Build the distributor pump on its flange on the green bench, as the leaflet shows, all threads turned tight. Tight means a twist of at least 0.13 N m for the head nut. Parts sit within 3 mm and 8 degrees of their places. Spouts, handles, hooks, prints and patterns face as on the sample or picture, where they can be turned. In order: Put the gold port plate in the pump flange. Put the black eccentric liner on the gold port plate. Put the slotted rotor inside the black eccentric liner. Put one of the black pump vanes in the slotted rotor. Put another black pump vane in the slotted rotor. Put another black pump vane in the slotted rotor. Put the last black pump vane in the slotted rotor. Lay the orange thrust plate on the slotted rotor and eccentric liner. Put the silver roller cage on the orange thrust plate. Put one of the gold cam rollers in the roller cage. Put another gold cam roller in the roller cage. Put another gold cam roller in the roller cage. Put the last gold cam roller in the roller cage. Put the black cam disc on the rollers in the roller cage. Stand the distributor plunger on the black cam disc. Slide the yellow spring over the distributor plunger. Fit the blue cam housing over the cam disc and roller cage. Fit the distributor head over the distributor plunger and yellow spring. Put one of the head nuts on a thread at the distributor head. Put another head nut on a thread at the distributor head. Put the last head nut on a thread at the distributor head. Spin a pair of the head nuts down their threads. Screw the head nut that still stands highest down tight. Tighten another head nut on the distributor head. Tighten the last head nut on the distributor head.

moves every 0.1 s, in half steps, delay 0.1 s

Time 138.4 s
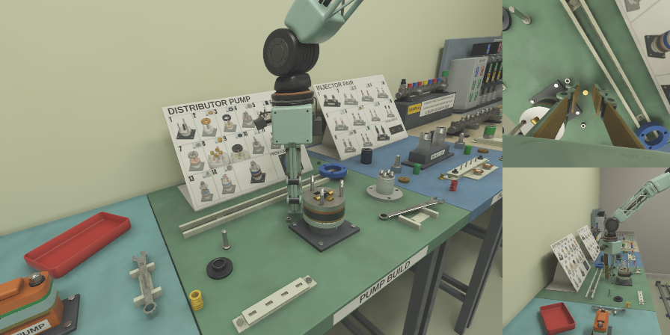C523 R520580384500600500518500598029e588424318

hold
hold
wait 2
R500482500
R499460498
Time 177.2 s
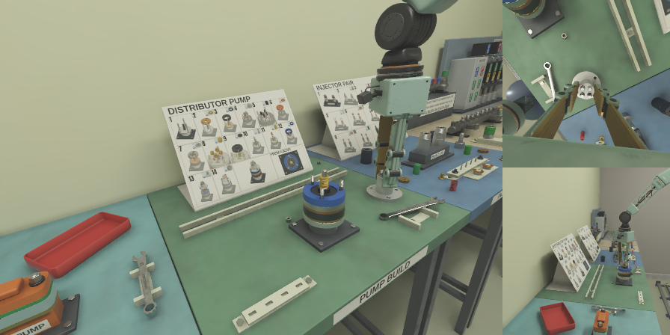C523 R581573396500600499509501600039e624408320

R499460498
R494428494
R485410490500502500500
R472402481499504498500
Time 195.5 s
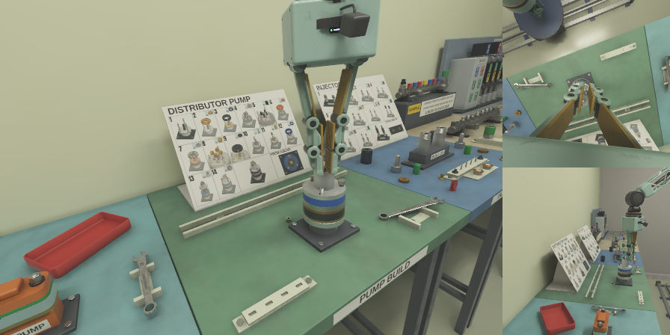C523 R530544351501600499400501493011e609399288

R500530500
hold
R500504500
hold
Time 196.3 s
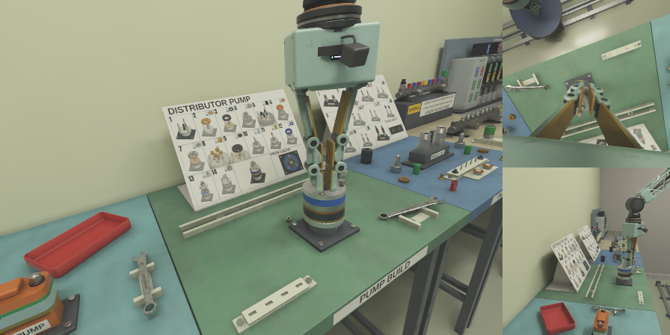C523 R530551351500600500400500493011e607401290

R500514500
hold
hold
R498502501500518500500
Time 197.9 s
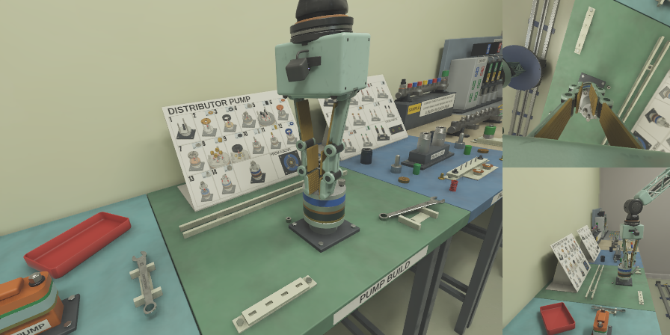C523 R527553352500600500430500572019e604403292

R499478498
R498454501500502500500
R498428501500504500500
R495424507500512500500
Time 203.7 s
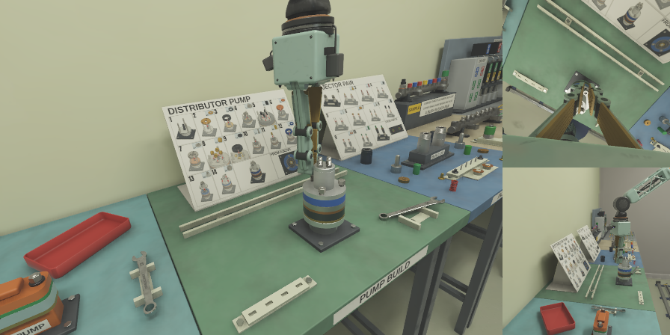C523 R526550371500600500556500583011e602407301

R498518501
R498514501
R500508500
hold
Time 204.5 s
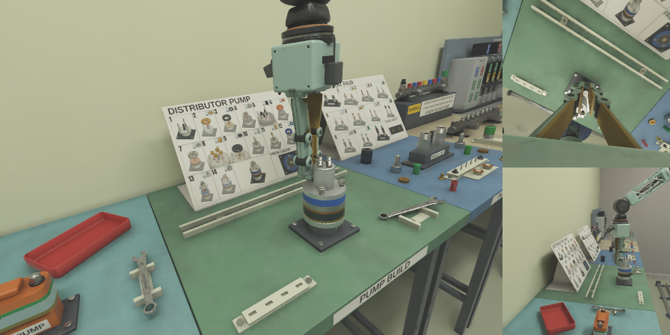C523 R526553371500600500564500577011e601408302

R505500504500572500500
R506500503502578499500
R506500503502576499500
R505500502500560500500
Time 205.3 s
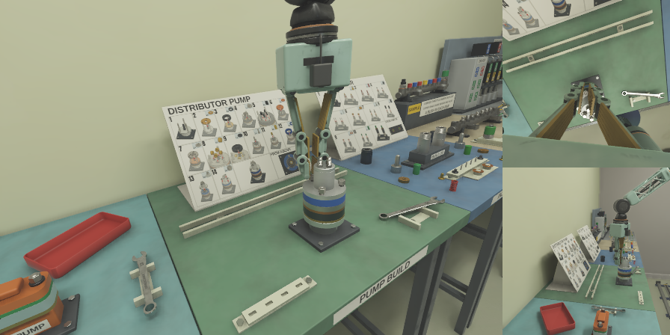C523 R528553372500600500599500510011e602408303

R500500500500500500540
R500500500500500500540
R500500500500500500540
R500500500500498500540
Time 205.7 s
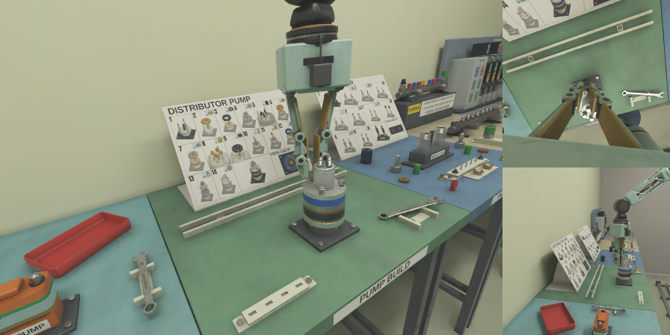C523 R528553372500600500599500510023e602408303

R500500500500498500540
R500500500500500500527
hold
hold
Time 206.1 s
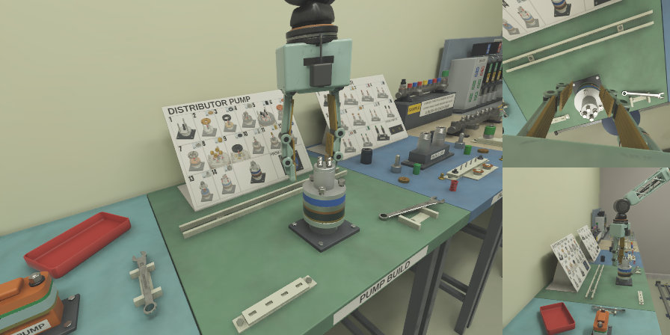C523 R528553372500600500599500511071e602408303

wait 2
R499500498500472500500
R498500492500446500500
R507500476500440500500
R517502464500448500500
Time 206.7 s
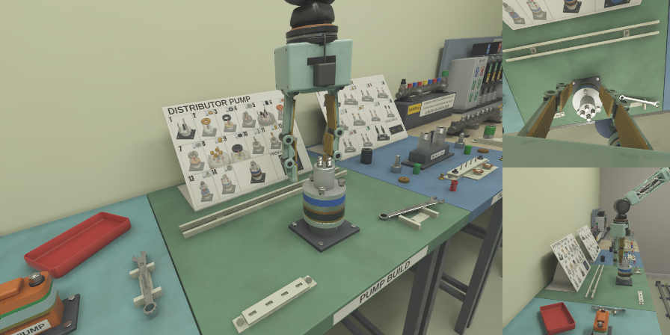C523 R528553371500600500596500529071e602408302

R522502461500468500500
R519502467
R512500480
hold
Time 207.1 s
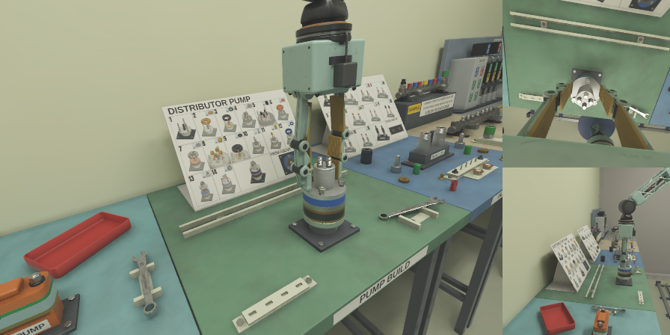C523 R531553364499600501585500552071e605404297

hold
hold
R497500490
R498500476
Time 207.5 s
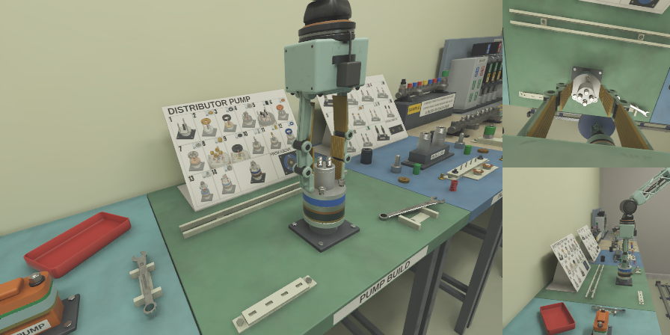C523 R532553363500600500586500552071e606404297

R516500453
R535500438
R540498452
R527498495
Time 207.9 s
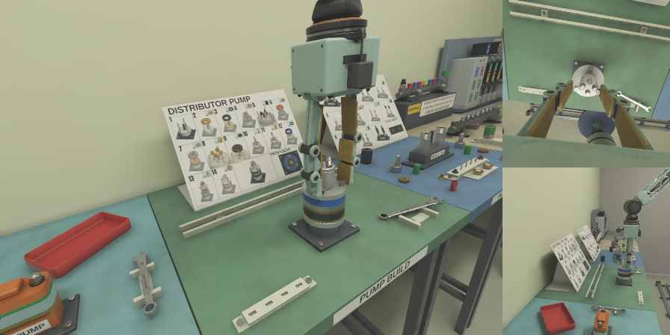C523 R535553356500600501585500552072e609401292

R497500540
R467502561
R461502546
R475500504
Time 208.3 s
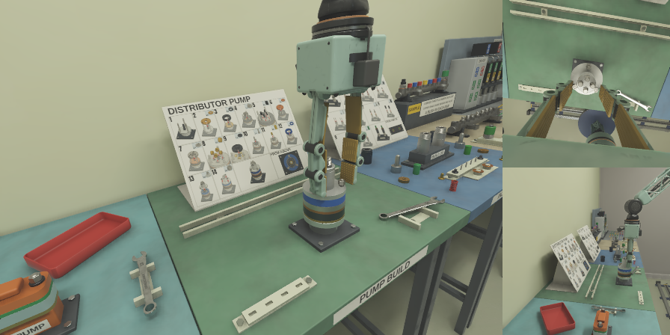C523 R535553359499600499585501552071e608402295

R503498460
R532500440
R537498455
R527498495
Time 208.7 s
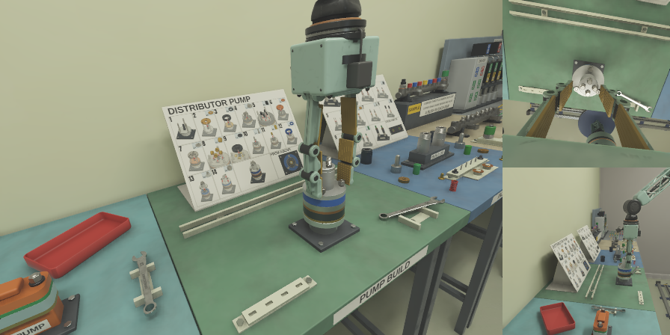C523 R535553356500600500585500552072e608401293

R496500539
R468500560
R463502545
R475502504
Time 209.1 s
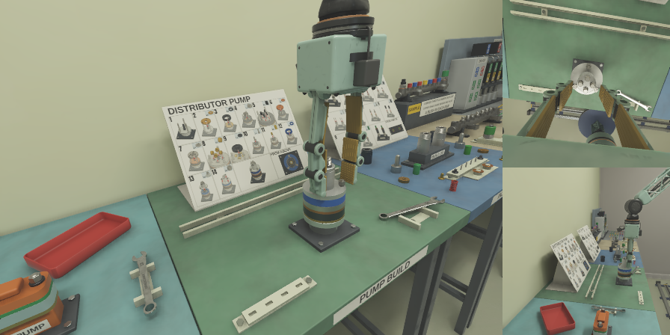C523 R535553359499600500585501552072e608402295

R503500460
R530500441
R537498455
R527500495
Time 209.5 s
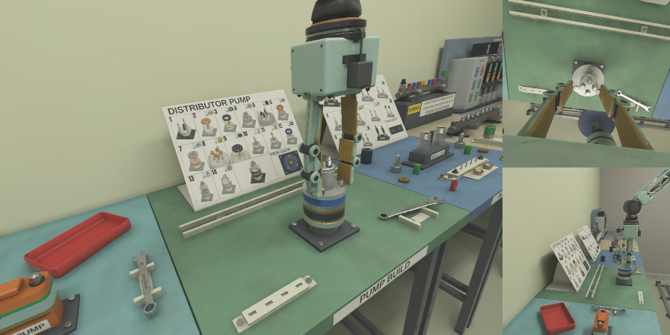C523 R535553356500600500585500552071e608401293

R497500538
R468500560
R461502546
R473502505
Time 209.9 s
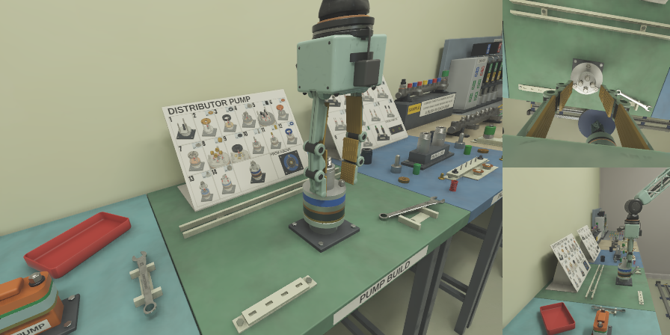C523 R535553359499600500585501552071e608402295

R503500460
R532500440
R537496455
R527498495
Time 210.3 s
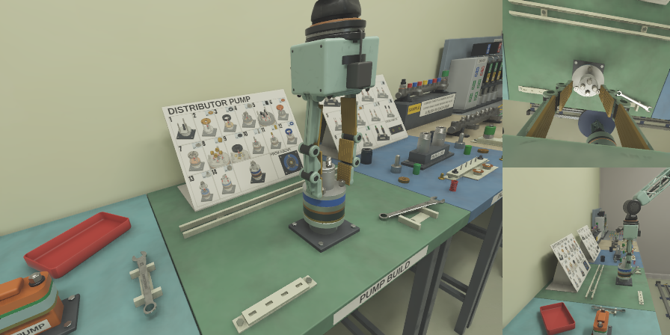C523 R535554356500600500585500552072e608401293

R497500538
R468500560
R461502546
R473502505
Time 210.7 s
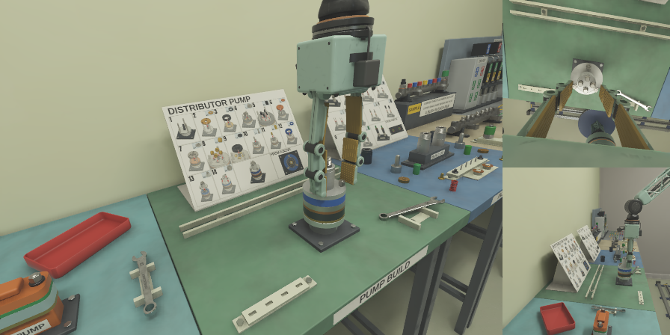C523 R535553359499600500585501552071e608402295

R503500460
R532498440
R537496455
R527498495
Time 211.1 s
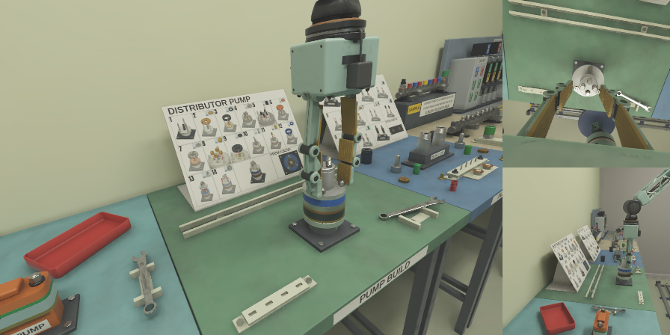C523 R535554356500600500585500552071e608401293

R496500539
R468500560
R465502541
R478502498
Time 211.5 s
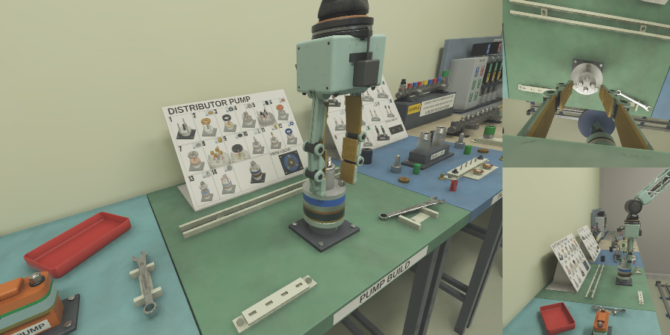C523 R535553359500600500585500552072e608402294

R506500460
R526500447
R531498468
R520498503
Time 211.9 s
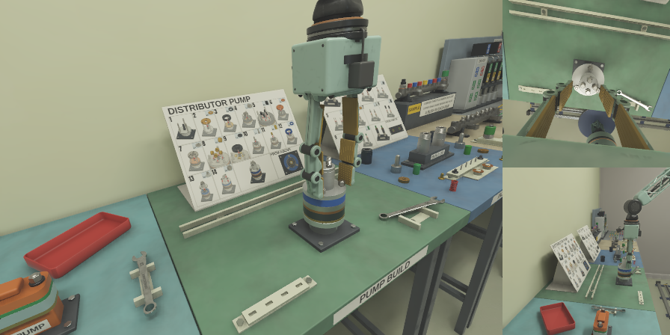C523 R536553356500600501586500552071e609401292

R495500537
R475500552
R480502543
hold
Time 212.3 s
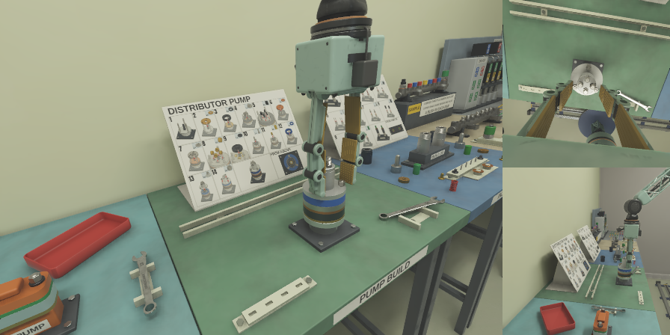C523 R535553359499600499585501552072e608402295

hold
R504500503
R503500501
R495500491
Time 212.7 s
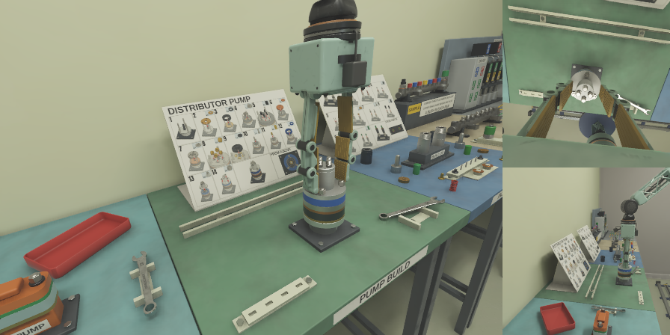C523 R534553362499600499586501551071e607403297

R490500478
R505500459
R526500450
R531498468
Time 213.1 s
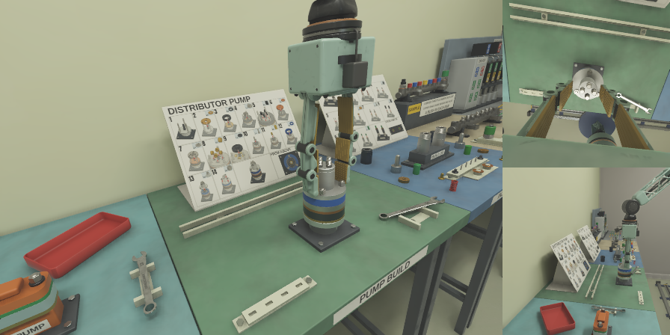C523 R534553358500600500586500552072e607402294

R518498504
R495500537
R474502550
R471502531
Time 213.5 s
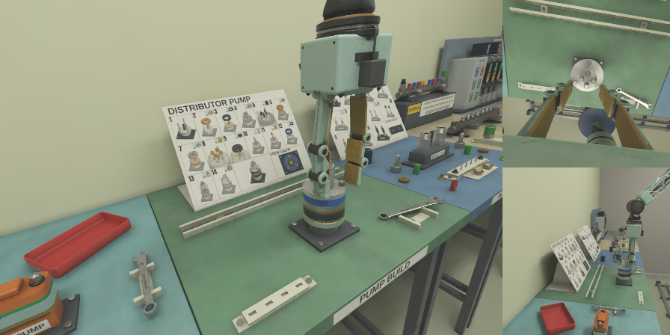C523 R536553356499600500585501552071e610400293

R480502497
R503500462
R523500449
R522498456
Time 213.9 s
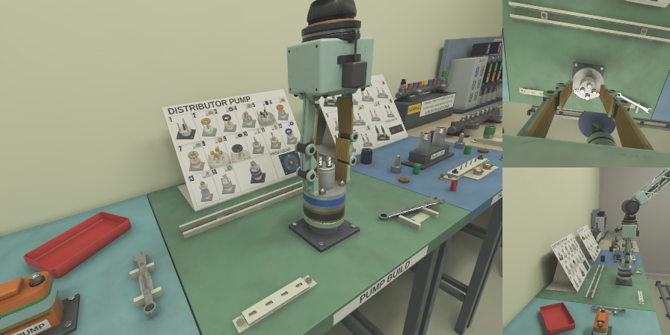C523 R534554359501600500586500552072e607402294

hold
hold
hold
hold
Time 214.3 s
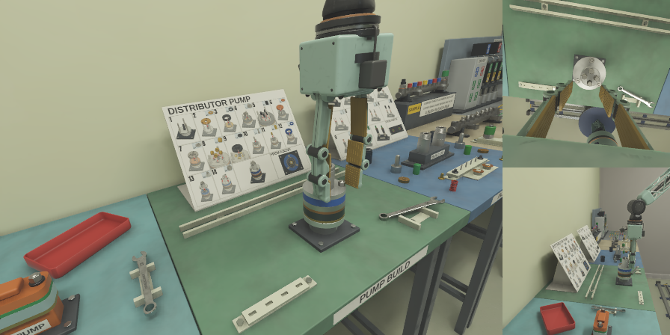C523 R537553353500600501586500551071e610400291

R504500507
R509500520
R495500541
R475500552
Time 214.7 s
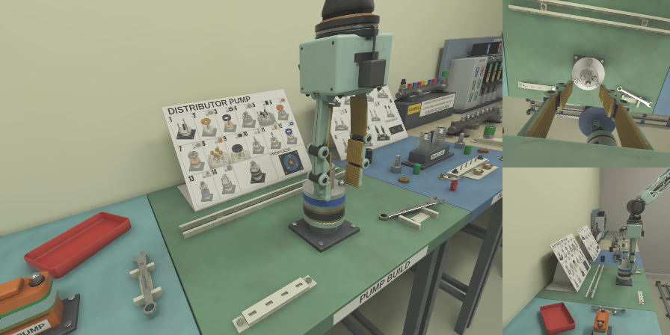C523 R537553355500600500586500551071e610400292

R478502544
hold
hold
hold
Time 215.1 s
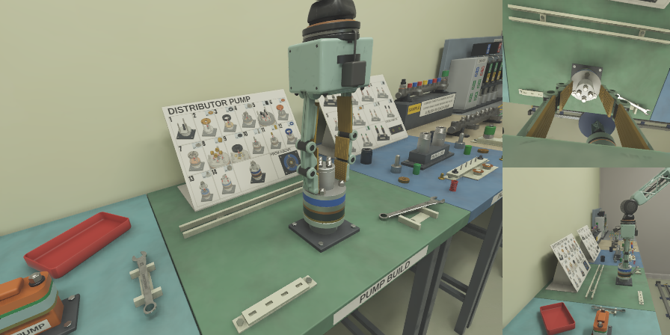C523 R534553362500600499586501551071e607403297

hold
R495500491
R490500478
R504500457
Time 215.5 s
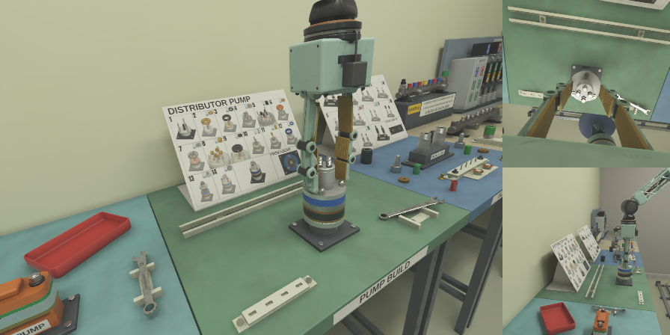C523 R533553362499600500586501551071e607403296

R525498448
R520498457
R508498480
hold
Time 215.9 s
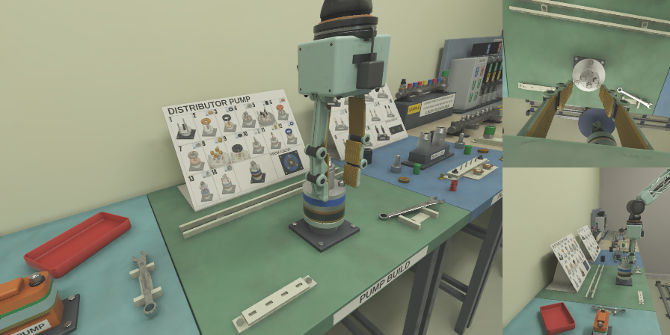C523 R537553354500600501586500552072e610400291

hold
R503500510
R508500523
R495500541
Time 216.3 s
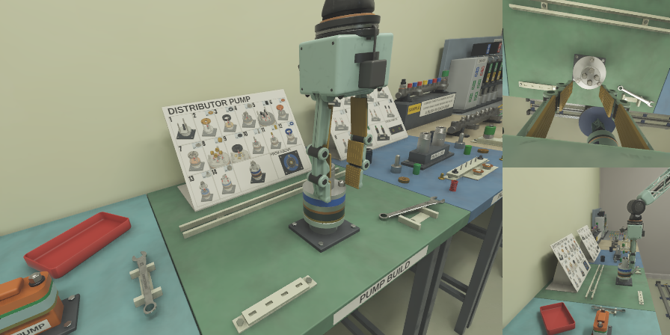C523 R537553353500600501586500551071e610400291

R475500552
R480500543
R492500520
hold
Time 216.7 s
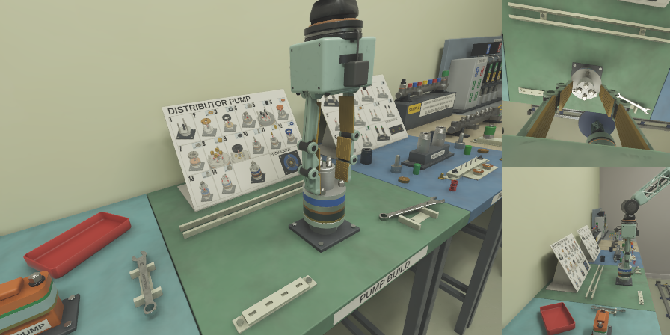C523 R534553361500600499586501552072e607403296

hold
R495500491
R491500480
R505500459
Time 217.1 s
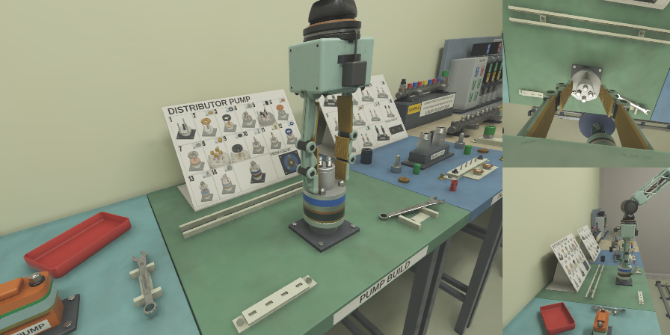C523 R533553361499600499586501551071e607403296

R525500448
R520498457
hold
hold
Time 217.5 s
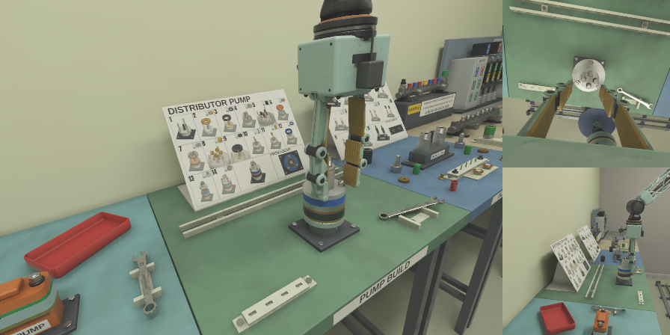C523 R537553354500600501586500552071e610400291

R495500496
R497500499
R504500507
R509500520
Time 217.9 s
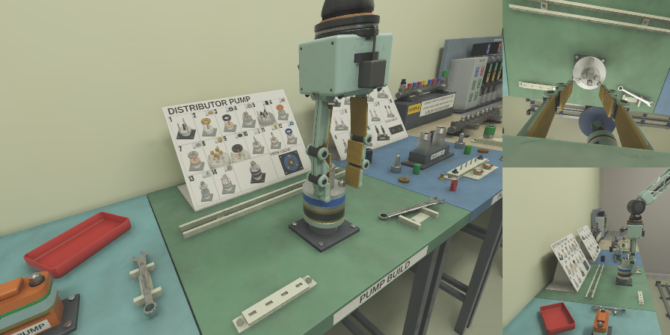C523 R537553353500600500586499551071e610400291

R494500540
R475500552
R478502544
hold
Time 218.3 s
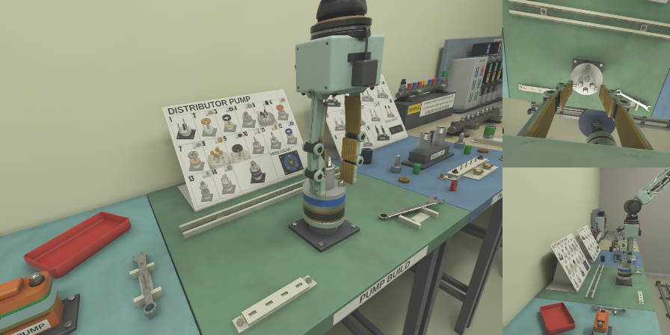C523 R535553359500600498585501552071e608402295

hold
hold
R494498492
R490498481
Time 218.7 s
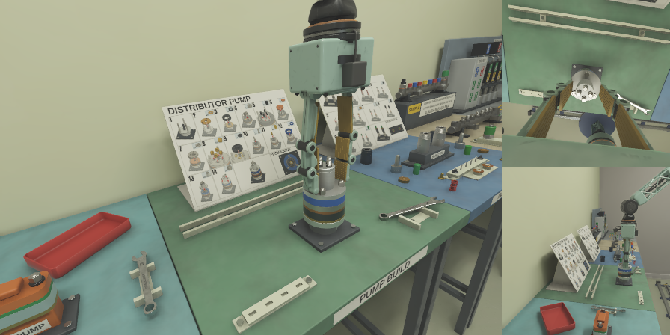C523 R534553362500600499586501551071e607403297

R505500459
R525500448
R520498457
R507500478
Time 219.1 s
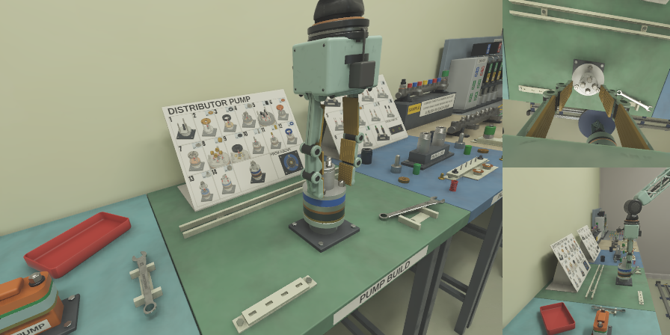C523 R535553356500600501586500552071e609401292

hold
hold
R504500507
R509500520
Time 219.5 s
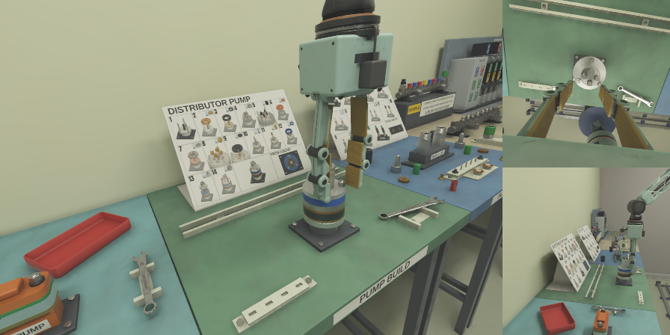C523 R537553353500600501586499551072e610400291

R495500541
R475500552
R478500544
R491500521
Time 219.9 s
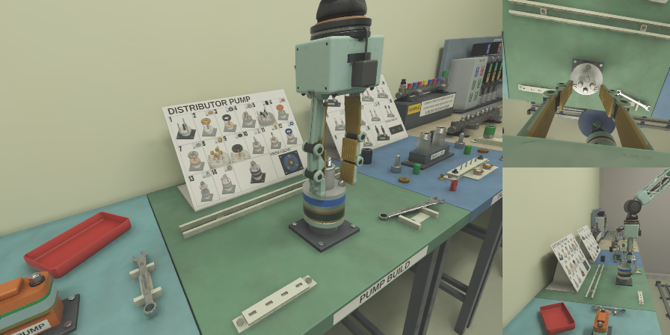C523 R535553359500600499585501552071e608402295

hold
hold
R494500494
R490500481
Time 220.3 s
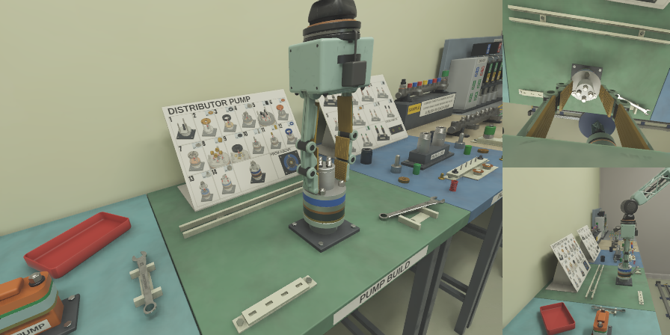C523 R534553362500600499586501551071e607403297

R505500459
R525498446
R523498454
R510500476
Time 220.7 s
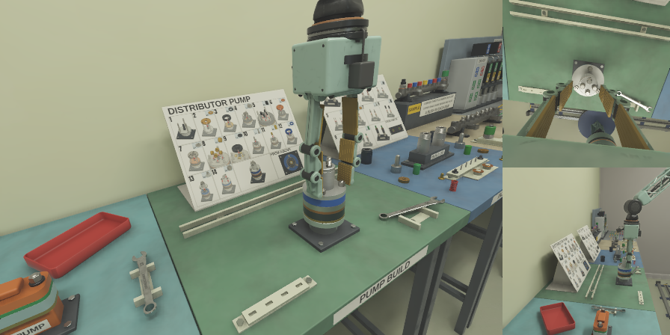C523 R535553356500600501585500552072e609401292

hold
hold
R504500507
R508500523
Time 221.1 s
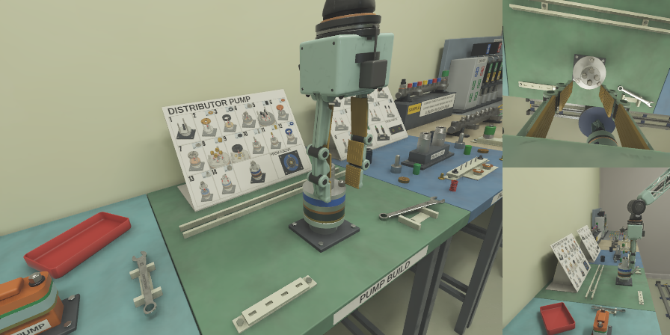C523 R537553353500600501586499551071e610400290

R493500542
R475500552
R479502541
R491500521
